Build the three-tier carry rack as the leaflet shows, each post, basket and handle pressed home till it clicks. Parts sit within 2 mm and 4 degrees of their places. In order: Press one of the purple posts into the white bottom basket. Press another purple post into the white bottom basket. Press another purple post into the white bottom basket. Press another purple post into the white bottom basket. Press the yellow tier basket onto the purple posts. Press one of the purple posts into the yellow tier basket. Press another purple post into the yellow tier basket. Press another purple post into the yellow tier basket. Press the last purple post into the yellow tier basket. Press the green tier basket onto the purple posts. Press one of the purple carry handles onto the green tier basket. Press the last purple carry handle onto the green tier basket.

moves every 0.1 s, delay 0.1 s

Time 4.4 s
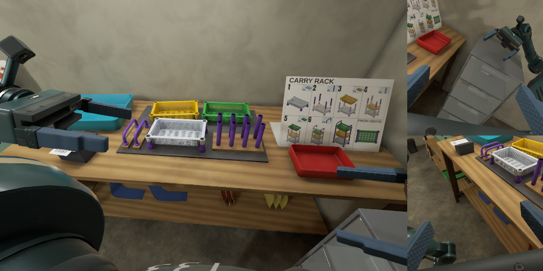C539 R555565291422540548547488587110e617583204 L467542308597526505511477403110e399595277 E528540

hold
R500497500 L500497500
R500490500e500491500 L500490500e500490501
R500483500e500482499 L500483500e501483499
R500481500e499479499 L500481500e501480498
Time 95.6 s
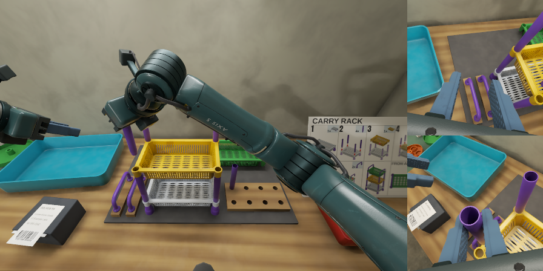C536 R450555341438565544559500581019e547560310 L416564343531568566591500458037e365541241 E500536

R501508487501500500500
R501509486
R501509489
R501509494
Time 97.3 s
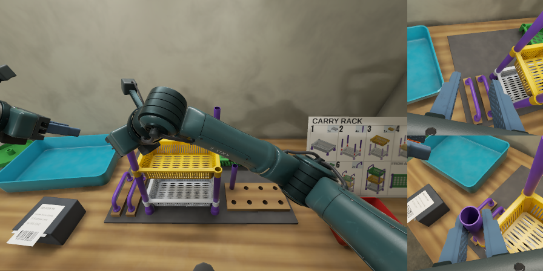C536 R450566335439565545559499581019e550568308 L416564343531568566591500458037e365541241 E500536

R500513500498500498500
R500514500
R500514501
hold
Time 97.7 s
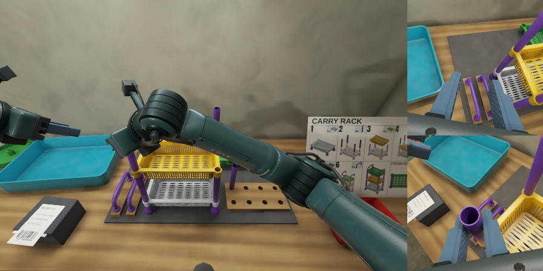C536 R450567335438564545558499581019e550568308 L416564343531568566591500458037e365541242 E500536

hold
R500510501
R500507501499500498500
R500503502499500499500
R500501501499500500523
R500500501
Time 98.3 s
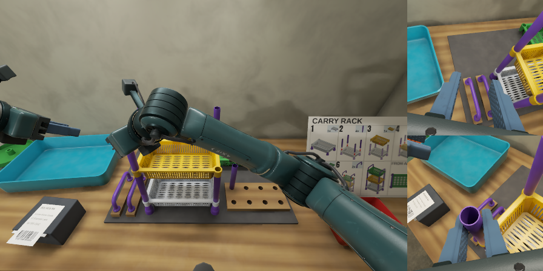C536 R450566335438564545558499581019e550568308 L416564343531568566591500458037e365541241 E500536

hold
R500499500
hold
hold
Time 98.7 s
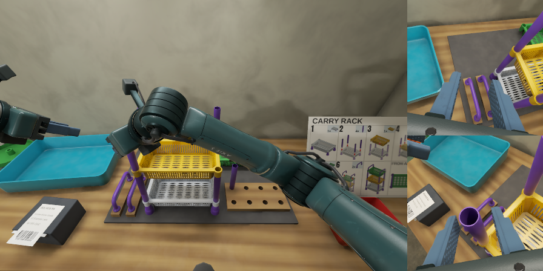C536 R450566335438565545558500581042e550568308 L416564343531568566591500458037e365541241 E500536

R500499499
R503493498
R506485496
R509476494
R513472494500501500500
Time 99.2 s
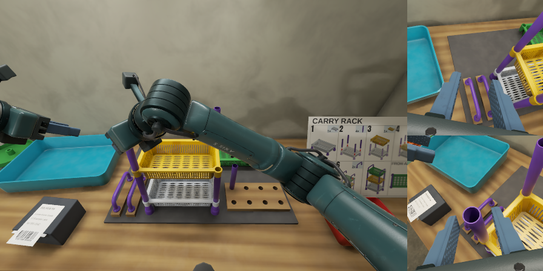C536 R452562334438565545558500581042e551566309 L416564343531568566591500458037e365541241 E500536

R523477498500502499500
R534485503500503499500e521498502
R543494508500504500500
R547501511499504500500
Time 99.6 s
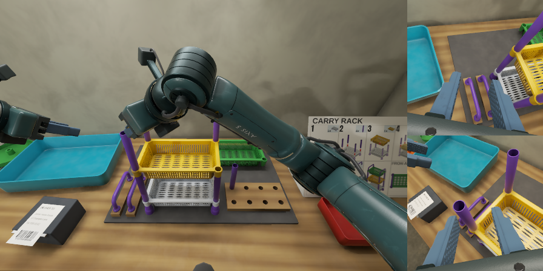C536 R464552334440565547561499579042e556562310 L416563343531568566591500458037e365541241 E500536

R549505512499504499500
R549506511499505499500
R549508511499505499500
R548511512500505499500
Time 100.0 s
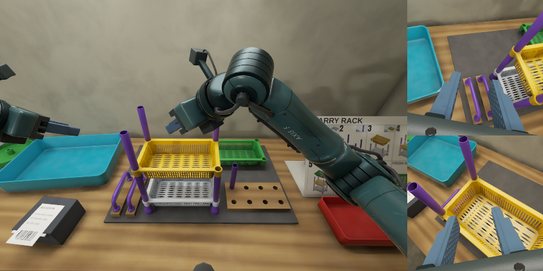C536 R483554338444566550566500575042e574565307 L416563343531568566591500458037e365541241 E500536

R547514512500504500500
R546517511499504500500
R545521510499504499500
R542526510499504499500
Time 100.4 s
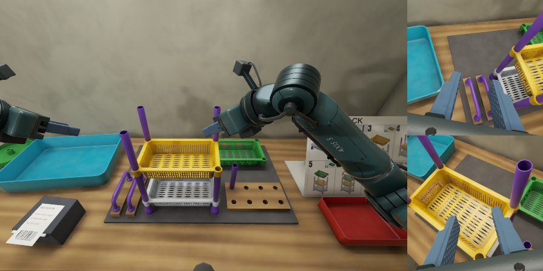C536 R507561344448566554572500570042e591570299 L416563343531568566591500458037e365541241 E500536

R538531509500504499500e528516469
R534535508500504500500
R529540507500503500500
R523544505500502499500
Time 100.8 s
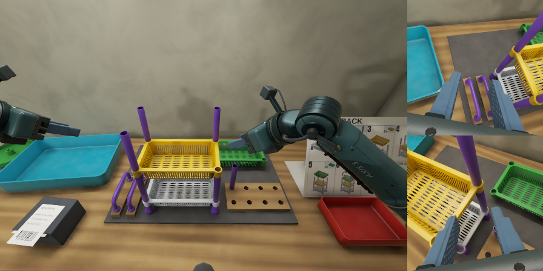C536 R522574348451567556575500566042e605577285 L416564343531568566591500458037e365541241 E500536

R517546504
R511548503499501500500
R505547502
R500542502500501500500
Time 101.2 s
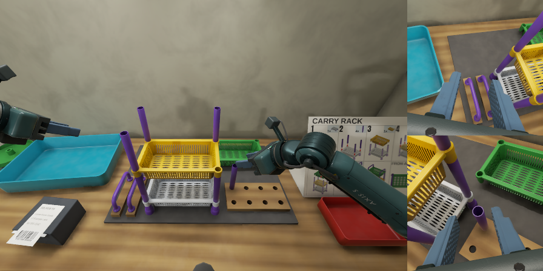C536 R530597350452567556577500564042e611583273 L416564343531568566591500458037e365541241 E500536

R496530504
R495518505
R497509504
hold
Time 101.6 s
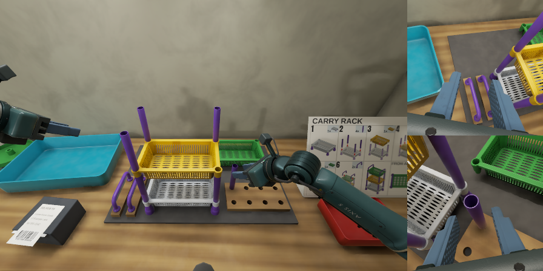C536 R529608351453567557577500564042e609588270 L416564343531568566591500458037e365541241 E500536

hold
hold
R498503503
R495507506
R492511509
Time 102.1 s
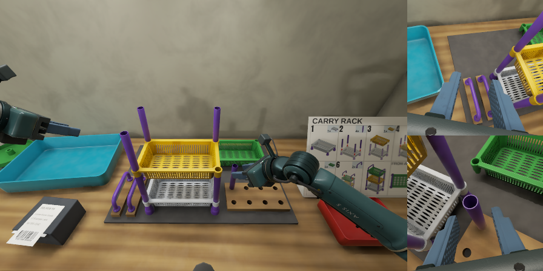C536 R528609352453567557577500564042e608589270 L416564343531568566591500458037e365541241 E500536

R491513511
R492511509
R495507506
R497504503
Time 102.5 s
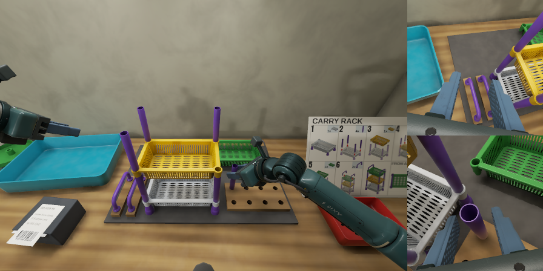C536 R525614356453568557577500564042e603591273 L416564343531568566591500458037e365541241 E500536

hold
hold
R501500500500500500468
hold
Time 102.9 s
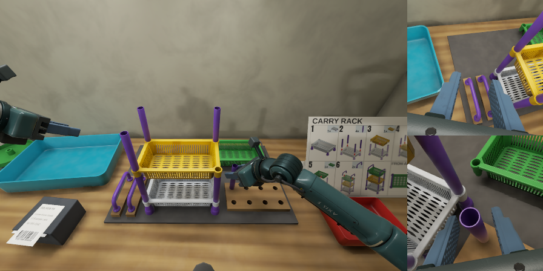C536 R524615357453567557577500564042e602592273 L416564343531568566591500458037e365541241 E500536

hold
hold
hold
hold
